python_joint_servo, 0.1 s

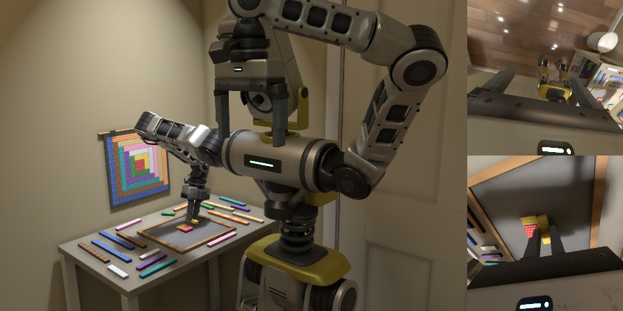R joints 142 77 76 104 -93 -66 -92, -96 -531 46, 26 0 -97, -97 -1 -26, 19. L joints 159 31 -124 86 -36 105 -137, 359 184 510, 0 0 -100, 0 -100 0, 110. Torso joints 471. Base. Camera 851 624 628, -70 -68 -22, -69 72 -3
right.servo_j([2.486, 1.342, 1.322, 1.810, -1.619, -1.160, -1.599])
right.gripper.move(0.019)
left.servo_j([2.783, 0.549, -2.169, 1.495, -0.626, 1.840, -2.383])
left.gripper.move(0.110)
torso.move(0.471)
base.move(0.000, 0.000, 0.000)

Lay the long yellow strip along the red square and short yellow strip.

right.servo_j([2.494, 1.361, 1.337, 1.794, -1.611, -1.138, -1.602])
right.gripper.move(0.000)
